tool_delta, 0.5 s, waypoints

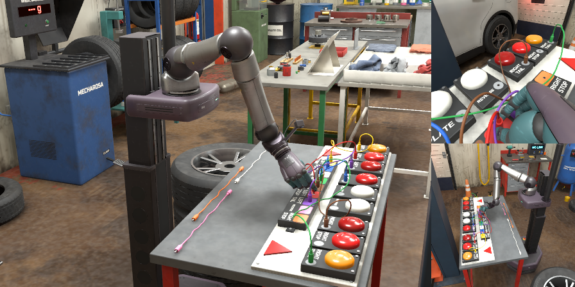R 301 699 1572, 61 79 6, 5 4 -100, 1, tips 11 36 124, 16 57 126, 7 45 63, -10 42 56, -22 42 51. Base. Camera 764, -1 33 94, 100 2 0

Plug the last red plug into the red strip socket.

R493500509495499496499t504516495i502486495m500500500r500500500l500500500 B499500500
